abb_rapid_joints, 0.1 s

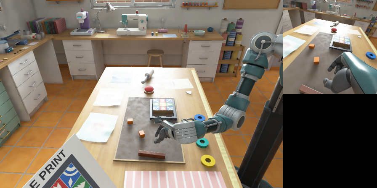R joints 29 2 16 81 -58 -113 124, 494 -420 81, 19 -45 -87, -88 -48 5, 11, tips 15 28 124, 16 65 125, 6 44 74, -10 40 66, -22 39 59. Torso joints 778. Base. Camera 1010 -97 702, -66 -52 -54, -61 79 -2
MoveAbsJ [29.4,1.9,15.8,80.9,-58.3,-112.5,124.2], vmax, fine, tool0;
g_MoveTo 10.8;
Set_thumb [15.2,28.5,123.6];
Set_index [15.6,64.9,124.8];
Set_middle [6.0,43.7,73.5];
Set_ring [-9.7,40.0,65.8];
Set_little [-21.5,39.0,59.4];
Set_torso [777.9];
Set_base [0.0,0.0,0.0];

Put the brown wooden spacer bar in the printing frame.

MoveAbsJ [33.8,0.0,16.3,73.9,-57.7,-111.3,129.4], vmax, fine, tool0;
g_MoveTo 14.0;
Set_thumb [15.1,26.1,124.1];
Set_index [15.2,67.3,125.1];
Set_middle [5.6,43.7,74.0];
Set_ring [-9.7,40.1,66.6];
Set_little [-21.4,39.1,60.0];
Set_base [0.1,0.0,0.0];
